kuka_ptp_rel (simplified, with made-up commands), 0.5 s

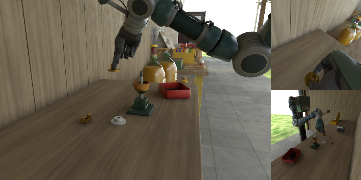R joints 37 15 -26 91 -6 -94 81, 660 -161 169, 28 17 -94, 55 -84 1, 7, tips 15 31 124, 15 62 125, 7 45 63, -10 43 56, -22 41 51. Torso joints 826. Camera 275 410 269, 46 -85 -26, -88 -48 1

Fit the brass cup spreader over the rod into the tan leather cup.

PTP_REL {A1 -8.02, A2 7.26, A3 5.17, A4 14.46, A5 2.30, A6 -6.61, A7 0.39}
GRIP(0.0)
